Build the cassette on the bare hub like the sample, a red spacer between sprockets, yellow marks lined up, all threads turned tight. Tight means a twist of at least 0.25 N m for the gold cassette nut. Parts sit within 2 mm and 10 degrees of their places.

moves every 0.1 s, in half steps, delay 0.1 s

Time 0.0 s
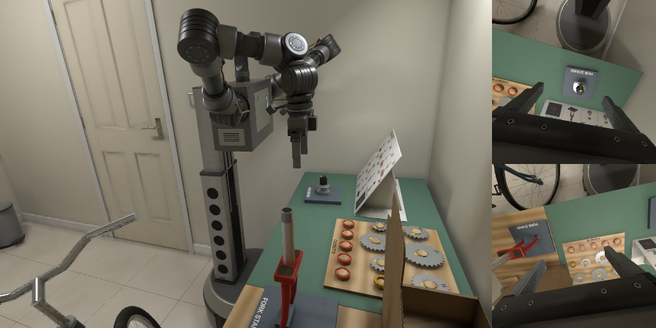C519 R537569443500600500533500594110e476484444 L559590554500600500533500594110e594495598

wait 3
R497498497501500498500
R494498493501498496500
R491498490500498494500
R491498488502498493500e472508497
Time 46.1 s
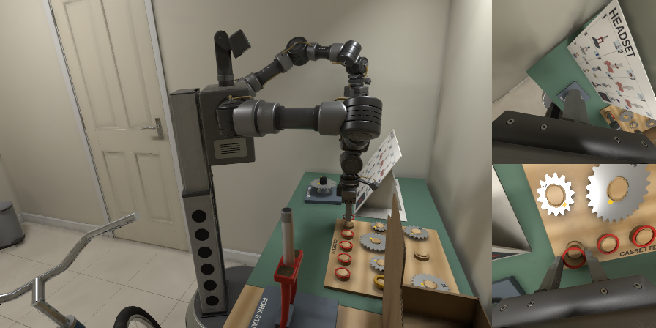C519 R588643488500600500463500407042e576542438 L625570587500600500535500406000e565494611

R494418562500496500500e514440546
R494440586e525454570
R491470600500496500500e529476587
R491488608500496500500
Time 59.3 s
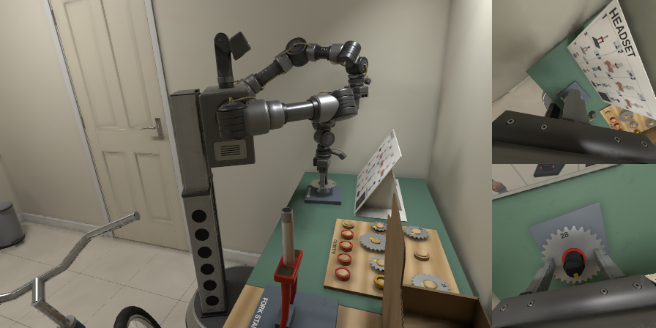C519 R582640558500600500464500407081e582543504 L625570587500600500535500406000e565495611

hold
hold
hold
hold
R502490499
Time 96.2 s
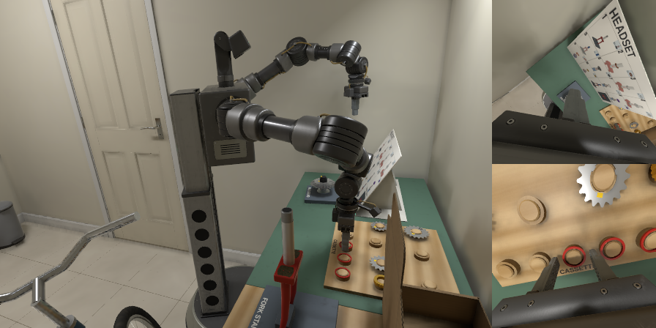C519 R575651455500600500463500407058e553547409 L625570587500600500535500406000e565495611

R500502500
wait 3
R500500500500500500473
hold
hold
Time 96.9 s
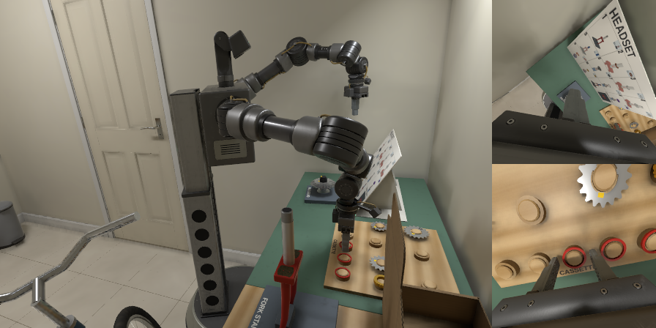C519 R575651455500600500463500407058e553548409 L625570587500600500535500406000e565495611

hold
hold
hold
R498486501
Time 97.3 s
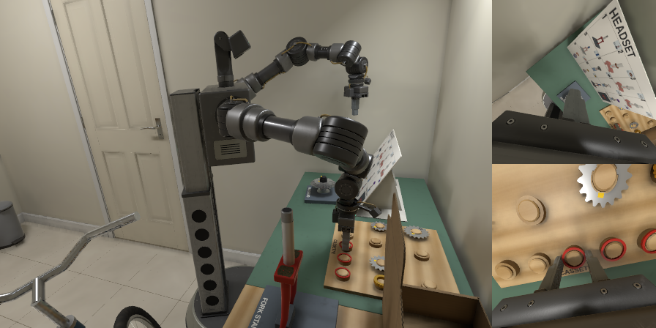C519 R575651455500600500463500407042e553548409 L625570587500600500535500406000e565495611

R499462502
R501432510
R502408522e506440507
R504404545500498500500e520438522
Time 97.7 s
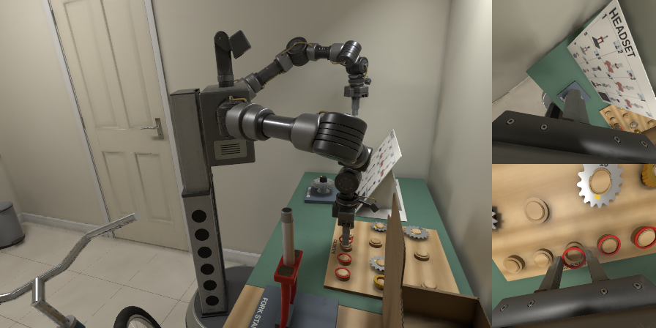C519 R575644456500600500463500407042e552544408 L625570587500600500535500406000e565495611

R505422573e546446550
R506448600498498501500e567466571
R509474613e578480591
R508494616501496502500e576494600
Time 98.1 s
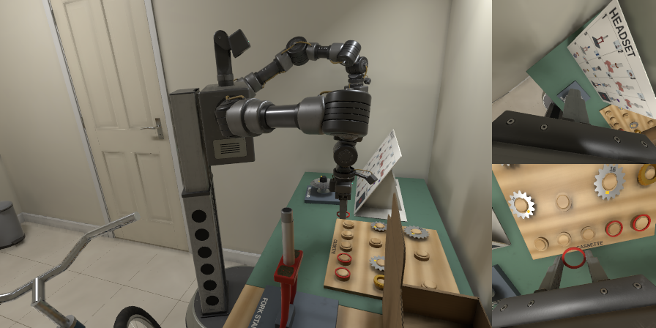C519 R576628472501600500465500407042e565532422 L625570587500600500535500406000e565495611

R509498620e571496610
R507502618500496500500
R507502620
R510498622502496499500
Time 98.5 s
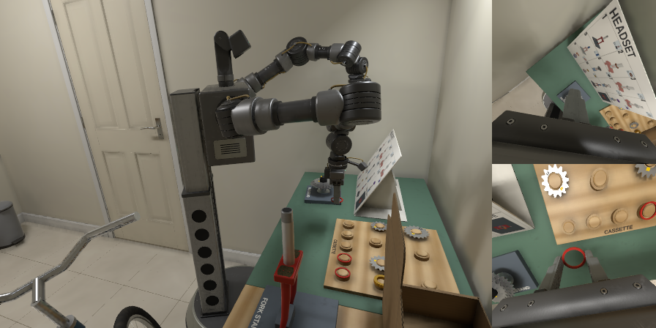C519 R577627496500600499467499406042e578532445 L625570587500600500535500406000e565495611

R510500622
R509500620502498499500e528502615
R509500618500498500500e521500619
R507500620500496500500e513498619
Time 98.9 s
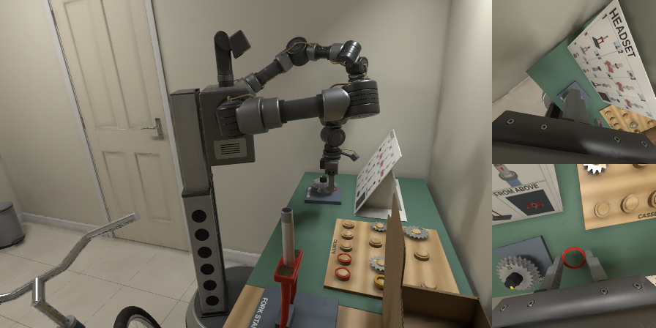C519 R579627517500600500468500405042e583533463 L625570587500600500535500406000e565494611

R507500618
R508500616
R508500610501498498500
R506504594
